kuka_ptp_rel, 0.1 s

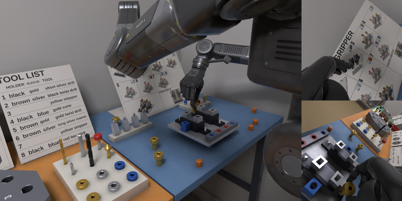R joints 48 19 -49 70 81 -87 -77, 461 -64 95, 0 1 -100, -38 93 1, 10, tips 7 29 124, 21 63 126, 6 45 70, -10 42 62, -22 40 56. L joints 63 8 -35 60 36 -76 2, 660 83 252, 0 0 -100, -91 42 0, 96, tips 15 12 123, 21 -106 124, 4 -106 125, -13 -107 122, -28 -104 102. Torso joints 396. Base. Camera -187 456 425, 84 -42 -36, -46 -88 -4

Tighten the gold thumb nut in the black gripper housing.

R: PTP_REL {A1 -0.01, A2 0.01, A3 0.00, A4 0.05, A5 -0.01, A6 0.00, A7 0.03}
R: GRIP(0.3)
R: SET_thumb({thumb_x 1.1, thumb_y 0.9, thumb_z -0.5})
L: PTP_REL {A1 -0.02, A2 0.02, A3 0.00, A4 0.07, A5 0.00, A6 -0.02, A7 0.02}
